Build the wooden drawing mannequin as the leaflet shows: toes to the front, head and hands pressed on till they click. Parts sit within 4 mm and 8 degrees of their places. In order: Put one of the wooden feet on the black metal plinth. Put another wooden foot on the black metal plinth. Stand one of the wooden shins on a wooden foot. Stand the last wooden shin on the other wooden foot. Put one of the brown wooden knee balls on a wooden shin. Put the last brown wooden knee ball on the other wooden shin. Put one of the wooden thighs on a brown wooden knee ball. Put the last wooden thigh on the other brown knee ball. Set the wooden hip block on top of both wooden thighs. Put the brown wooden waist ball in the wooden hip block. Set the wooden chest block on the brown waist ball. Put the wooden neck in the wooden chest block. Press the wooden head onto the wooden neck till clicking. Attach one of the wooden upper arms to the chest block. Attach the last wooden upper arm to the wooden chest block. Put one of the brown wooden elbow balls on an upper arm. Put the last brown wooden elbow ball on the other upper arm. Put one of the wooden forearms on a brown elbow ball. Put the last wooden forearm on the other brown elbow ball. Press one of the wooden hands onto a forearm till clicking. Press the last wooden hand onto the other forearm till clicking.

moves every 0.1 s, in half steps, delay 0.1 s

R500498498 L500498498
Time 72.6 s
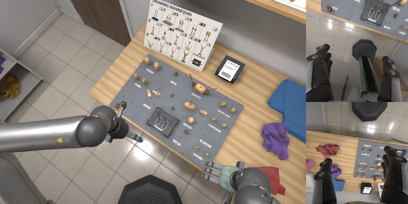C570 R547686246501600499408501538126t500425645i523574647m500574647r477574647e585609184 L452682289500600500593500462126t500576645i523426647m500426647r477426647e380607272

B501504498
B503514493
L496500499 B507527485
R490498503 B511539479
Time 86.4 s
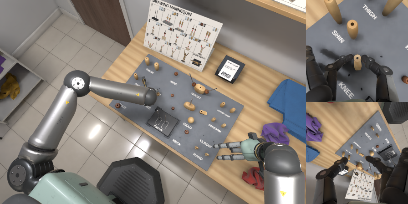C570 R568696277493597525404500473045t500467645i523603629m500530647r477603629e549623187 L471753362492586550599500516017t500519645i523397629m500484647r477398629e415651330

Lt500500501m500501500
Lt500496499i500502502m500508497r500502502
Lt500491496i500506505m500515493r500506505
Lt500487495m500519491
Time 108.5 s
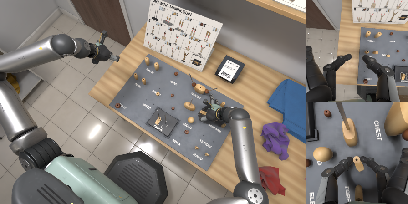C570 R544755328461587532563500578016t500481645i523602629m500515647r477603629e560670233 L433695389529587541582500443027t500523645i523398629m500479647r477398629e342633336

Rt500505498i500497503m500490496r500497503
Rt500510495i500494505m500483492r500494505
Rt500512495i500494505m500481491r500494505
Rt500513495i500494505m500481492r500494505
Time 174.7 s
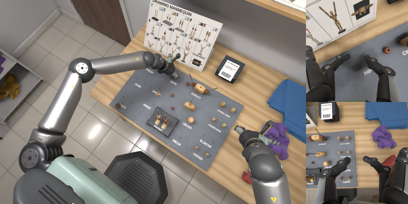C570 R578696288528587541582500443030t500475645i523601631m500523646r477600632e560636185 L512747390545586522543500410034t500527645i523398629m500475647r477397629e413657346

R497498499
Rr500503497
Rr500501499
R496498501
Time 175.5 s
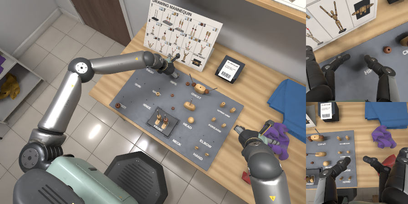C570 R578696288528587541582500443030t500475645i523601631m500523646r477603629e560636185 L512747390545586522543500410034t500527645i523398629m500475647r477397629e413656347

hold
R489500505t500503500m500498500 L497488499500498500500
R479506512t500504500m500496500 L494472499
R466514521502500499500t500504500 L486448497500494500500
R452520533503498498500t500504500m500496500 L472432498500490500500
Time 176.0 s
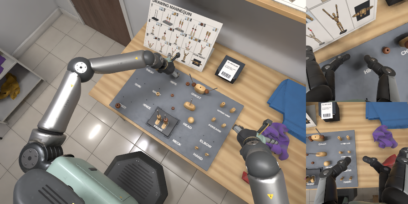C570 R575698290529587541582500443026t500477645i523601631m500521646r477603629e561636188 L511743390545587522544500410034t500527645i523398629m500475647r477397629e411653347

R439528545t500504500m500496500e499482552 L447424498500486500500
R429534552503498498500t500503499i500501499m500496499r500498501 L421430499500484500500
R422536556503498498500t500500501m500500501r500499500 L404442498499484498500
R421536555503498498500t500501500m500499500 L396454497497484499500
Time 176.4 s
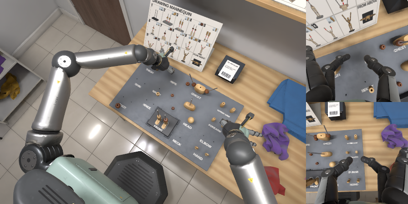C570 R562705300529585543583500444018t500481644i523601631m500516646r477602630e560632201 L499728390542586528554501416034t500527645i523398629m500475647r477397629e395643349

R424536555503498498500t500505499i500500499m500493498r500499501 L396460497498484501500
R425538554503498498500t500501500i500502498m500499500r500501500 L396460497498484501500e413472494
R427538553504498499500t500502499m500497499 L397458496498484501500
R425536554504498499500t500499501i500503498m500503502e475498590 L398452497500482500500
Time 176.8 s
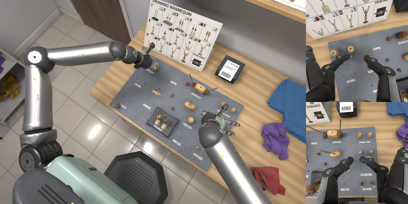C570 R546713312530584545584499445013t500483644i523599633m500514645r477602629e557631220 L476719389539586532564500423034t500527645i523398629m500475647r477397629e374637348

R424538552503496498500e468500595 L398448497500482500500
R426536551i500503497e466506592 L402446495498482501500
R437532546503498498500m500501500e467512579 L405442496499482503500
R449526535 L410438497499482503500
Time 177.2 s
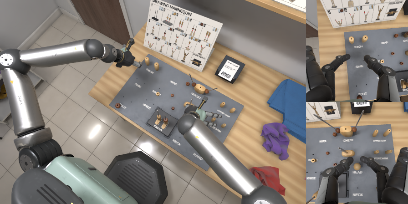C570 R530722324530583547585500447016t500482645i523601630m500516647r477603629e549632239 L454708389535586537574500432034t500527645i523398629m500475647r477397629e355634342

R466516521 L420444497498482501500
R479508512 L432450496498484501500
R492504506 L453466496499490503500
L473478497499494503500
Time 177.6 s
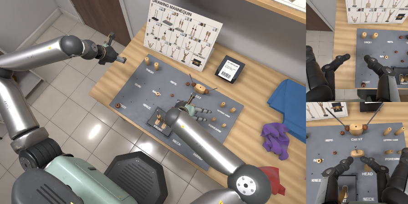C570 R523725329531582548585499447017t500482645i523602629m500516647r477603629e546633245 L438698389530586540581499441034t500527645i523398629m500475647r477397629e346634338

L489490498
hold
R499498496
L501496497
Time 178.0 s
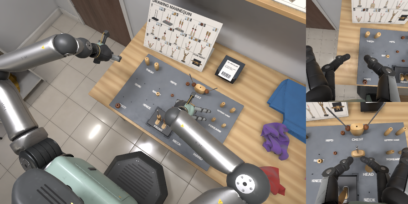C570 R523725329530582548585500447017t500482645i523602629m500516647r477603629e546633246 L435695389528587541582500443034t500527645i523398629m500475647r477397629e344633337

hold
hold
R502498496 L502498496
R505498497 L504496495
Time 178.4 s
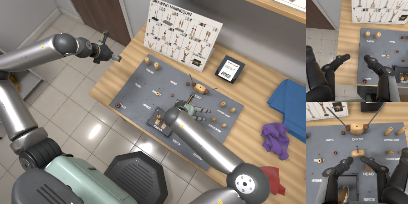C570 R523725329530582548585500447017t500482645i523602629m500516647r477603629e546633245 L435695389528587541582500443034t500527645i523398629m500475647r477397629e344633337

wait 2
L501498497
hold
R502502499
R506510501503500501500
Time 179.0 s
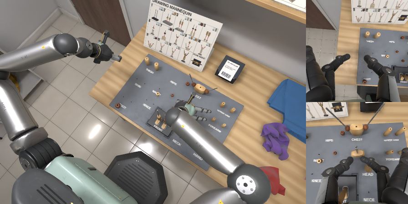C570 R523725329530582548585500447017t500482645i523602629m500516647r477603629e546633245 L435695389528587541582500443034t500527645i523398629m500475647r477397629e344633337

R509520506
R514526513
R513528515
R513530515
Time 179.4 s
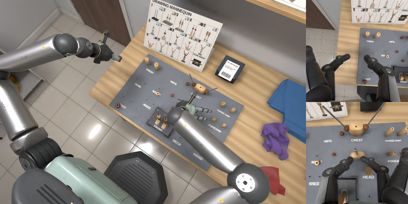C570 R525730332530582549585500447017t500482645i523602629m500516647r477603629e547638247 L435695389528587541582500443034t500527645i523398629m500475647r477397629e344633337

R510528515
R508524512
R507514507
hold
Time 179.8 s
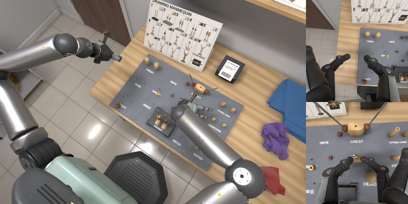C570 R527736335530582549585500447017t500482645i523602629m500516647r477603629e547641249 L435695389528587541582500443034t500527645i523398629m500475647r477397629e344633337

hold
R499498498
hold
Rt500504500m500497500
Rt500506500m500495500
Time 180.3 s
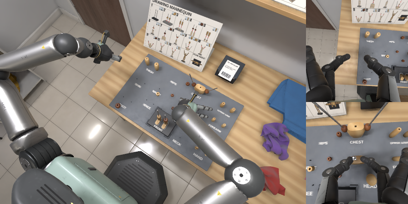C570 R528737335530582549585500447017t500482645i523602629m500516647r477603629e547642249 L435695389528587541582500443034t500527645i523398629m500475647r477397629e344633337

hold
Rt500506500m500495500
Rt500506500m500495500
Rt500506500m500495500
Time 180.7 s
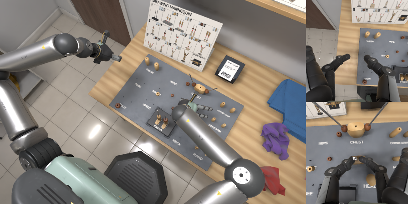C570 R528737335530582549585500447005t500488645i523602629m500511647r477603629e547642249 L435695389528587541582500443034t500527645i523398629m500475647r477397629e344633337

Rt500501500m500499500
Rt500506497i500498501m500491496r500499501
Rt500511494i500494505m500482491r500496503
Rt500516491i500494505m500476486r500493506
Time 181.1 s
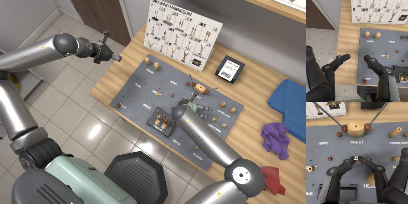C570 R528737335530582549585500447001t500490645i523600631m500509647r477601630e547642249 L435695389528587541582500443034t500527645i523398629m500475647r477397629e344633337

Rt500515492i500494505m500477487
Ri500494505m500476487r500494505
Rt500515493i500493505r500494505
Ri500493504r500493505
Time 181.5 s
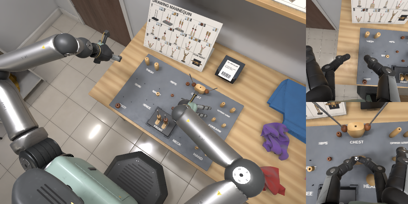C570 R528737335530582549585500447000t500491644i523593637m500509646r477594636e547642249 L435695389528587541582500443034t500527645i523398629m500475647r477397629e344633337

R501494497i500493504
R501484497i500493504
R508472497i500493504r500497502
R524464496i500493504
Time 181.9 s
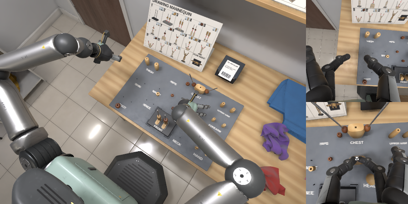C570 R528735335530582549585500447000t500491645i523586641m500508646r477589640e547641248 L435695389528587541582500443034t500527645i523398629m500475647r477397629e344633337

R545464495i500493503
R570478496
R577498495e524506464
R563518496e517512476
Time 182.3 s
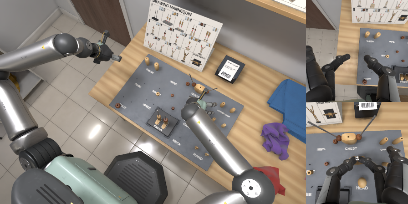C570 R541730335530582549585500447000t500491644i523578645m500508646r477587641e552639240 L435695388528587541582500443034t500527645i523398629m500475647r477397629e344633337

R537524497
R517524496
R503516498
R501506497
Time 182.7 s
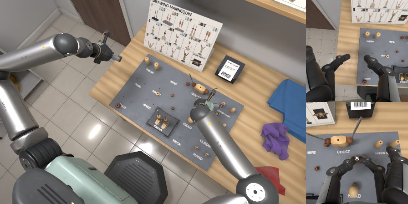C570 R546735335530582549585500447000t500491644i523578645m500508646r477587641e553641238 L435695389528587541582500443034t500527645i523398629m500475647r477397629e344633337

hold
hold
R499498498
hold
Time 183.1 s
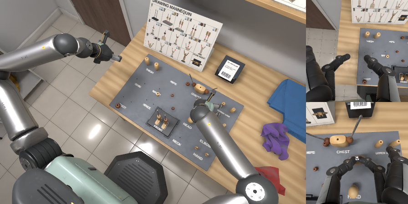C570 R546735335530582549585500447000t500491644i523578645m500508646r477587641e554642239 L435695389528587541582500443034t500527645i523398629m500475647r477397629e344633337

hold
R499498498
hold
R499498498
hold
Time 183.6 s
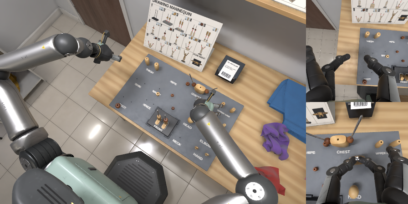C570 R546735335530582549585500447000t500491644i523578645m500508646r477587641e553642239 L435695389528587541582500443034t500527645i523398629m500475647r477397629e344633337

hold
hold
R499502498
R499506498
R501508497
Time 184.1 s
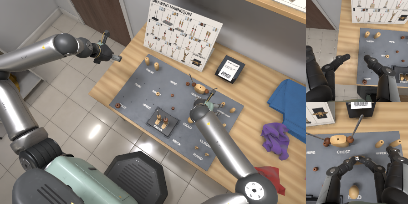C570 R546736335530582549585500447000t500491644i523578645m500508646r477587641e553642239 L435695389528587541582500443034t500527645i523398629m500475647r477397629e344633337

R501508497
R501508497
R501498497
R502496496
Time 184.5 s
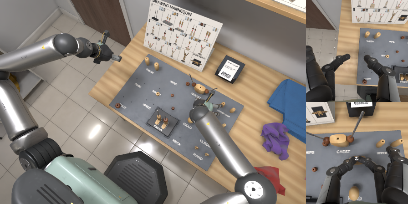C570 R546737335530582549585500447000t500491645i523578645m500508646r477587641e553643239 L435695388528587541582500443034t500527645i523398629m500475647r477397629e344633337

hold
hold
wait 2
Rt500510495m500483492
Rt500503499m500495498
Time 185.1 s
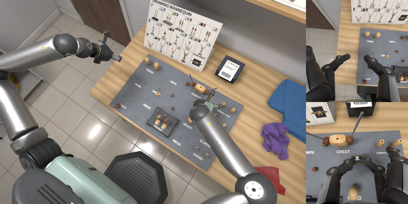C570 R546737335530582549585500447000t500491645i523578645m500509646r477587641e553643239 L435695389528587541582500443034t500527645i523398629m500475647r477397629e344633337

Rt500499500m500501500
hold
Rt500499500
Rm500500499
Rt500496500i500503499m500503500r500502499
Rt500493500i500511495m500507500r500507495
Rt500492499i500517491r500510492
Rt500495500i500516490m500504500r500509493
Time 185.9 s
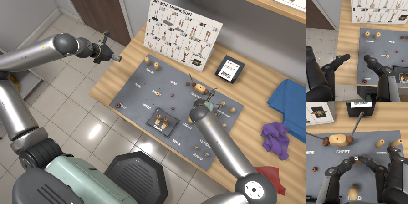C570 R546737335530582549585500447012t500485645i523584642m500514646r477591639e554643239 L435695389528587541582500443034t500527645i523398629m500475647r477397629e344633337

Rt500498500i500513491m500501500
Ri500509493
Ri500506495
Rt500501500i500504497r500504497
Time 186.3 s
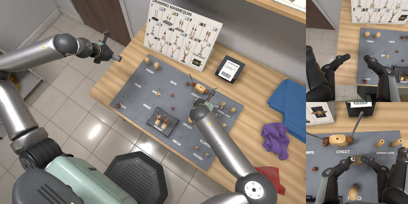C570 R546737335530582549585500447018t500481645i523600632m500517646r477597634e554643239 L435695389528587541582500443034t500527645i523398629m500475647r477397629e344633337

Rr500504497
Rr500504497
R499498496r500504497
R497494492i500501499
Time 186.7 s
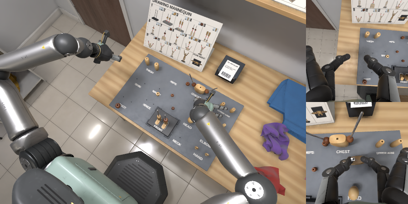C570 R546737335530582549585500447017t500482645i523601630m500517646r477600632e554643239 L435695389528587541582500443034t500527645i523398629m500475647r477397629e344633337

R493488486
R486478476i500502498
R482470471500498500500r500502498
R483460473
